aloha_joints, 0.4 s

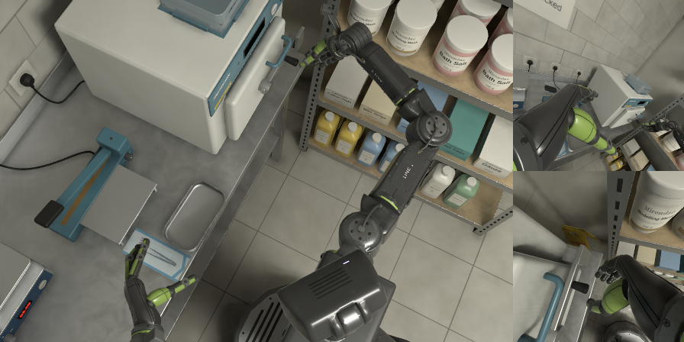R joints 81 101 -72 79 -88 73 -93, 378 -664 171, 54 46 -71, 0 -84 -54, 46, tips 15 16 125, 21 77 125, 4 77 125, -12 78 122, -27 78 109. L joints 76 34 -16 124 84 -84 96, 366 50 456, -9 -92 -38, -99 12 -6, 96, tips 15 12 123, 21 -106 124, 4 -106 125, -13 -107 122, -28 -104 102. Torso joints 401. Camera 116 164 1553, 16 -31 -94, -89 -46 1
[1.329, 0.586, -0.280, 2.162, 1.468, -1.468, 1.681, 1.00, 0.015, 0.012, 0.123, 0.021, -0.106, 0.124, 0.004, -0.106, 0.125, -0.013, -0.107, 0.122, -0.028, -0.104, 0.102, 1.418, 1.762, -1.254, 1.378, -1.542, 1.271, -1.624, 0.48, 0.015, 0.016, 0.125, 0.021, 0.077, 0.125, 0.004, 0.077, 0.125, -0.012, 0.078, 0.122, -0.027, 0.078, 0.109, 0.401]

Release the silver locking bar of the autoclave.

[1.329, 0.586, -0.279, 2.162, 1.468, -1.468, 1.682, 1.00, 0.015, 0.012, 0.123, 0.021, -0.106, 0.124, 0.004, -0.106, 0.125, -0.013, -0.107, 0.122, -0.028, -0.104, 0.102, 1.387, 1.695, -1.266, 1.377, -1.571, 1.224, -1.556, 0.33, 0.015, 0.023, 0.125, 0.021, 0.069, 0.125, 0.004, 0.069, 0.125, -0.012, 0.070, 0.122, -0.027, 0.069, 0.109, 0.401]
